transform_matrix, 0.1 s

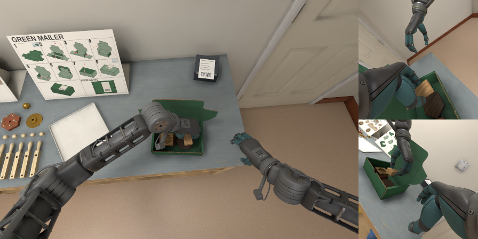R 348 -228 945, 21 8 -97, 88 41 22, 60, tips 15 10 124, 21 84 126, 4 84 125, -12 85 122. L 411 -34 931, 0 0 -100, -12 99 0, 27, tips 16 -25 124, 21 -67 125, 4 -67 125, -13 -63 121. Base. Head 0 69. Camera 216 0 1616, 36 0 -93, 0 -100 0
right matrix: -0.421 0.883 0.209 0.348 0.907 0.413 0.079 -0.228 -0.017 0.223 -0.975 0.945; gripper: 0.060; thumb: 0.015 0.010 0.124; index: 0.021 0.084 0.126; middle: 0.004 0.084 0.125; ring: -0.012 0.085 0.122
left matrix: -0.992 -0.122 -0.001 0.411 -0.122 0.992 0.003 -0.034 0.001 0.003 -1.000 0.931; gripper: 0.027; thumb: 0.016 -0.025 0.124; index: 0.021 -0.067 0.125; middle: 0.004 -0.067 0.125; ring: -0.013 -0.063 0.121
base: 0.000 0.000 0.000
head: -0.001 1.200

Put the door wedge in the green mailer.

right matrix: -0.421 0.883 0.209 0.348 0.907 0.414 0.079 -0.229 -0.017 0.223 -0.975 0.945; thumb: 0.015 0.009 0.125; index: 0.021 0.084 0.125; ring: -0.012 0.084 0.122
left matrix: -0.992 -0.123 0.000 0.412 -0.123 0.992 0.001 -0.034 0.000 0.001 -1.000 0.929; gripper: 0.013; thumb: 0.017 -0.038 0.121; index: 0.021 -0.058 0.123; middle: 0.004 -0.063 0.124; ring: -0.013 -0.063 0.122
head: 0.002 1.199
